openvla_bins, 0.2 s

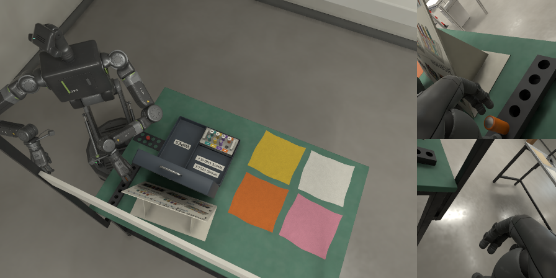R -827 141 1762, 1 44 90, 30 85 -43, 36, tips 15 21 124, 23 72 126, 6 73 126, -10 40 66, -22 39 59. L -447 196 1790, 1 44 90, -63 -69 35, 37, tips 15 -21 125, 24 -73 125, 6 -73 126, -10 -40 66, -21 -39 60. Base. Camera 2564, -1 -45 -90

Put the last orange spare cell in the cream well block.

128 128 128 128 128 128 97 128 128 128 128 128 128 128 128 128 128 128 128 128 128 128 128 130 133 128 128 128 98 128 128 128 128 128 128 128 128 128 128 128 128 128 128 128 128 128 128
